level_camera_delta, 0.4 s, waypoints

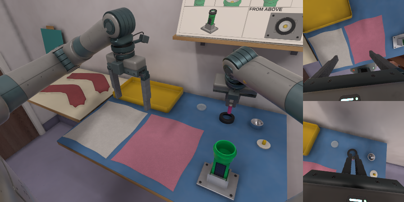R 273 444 577, 21 86 47, 91 0 -41, 13. L -98 374 537, 0 100 0, 79 0 -61, 128. Base. Camera 560, -4 58 81, 100 8 0

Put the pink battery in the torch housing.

R445418369499482501487 B500500500
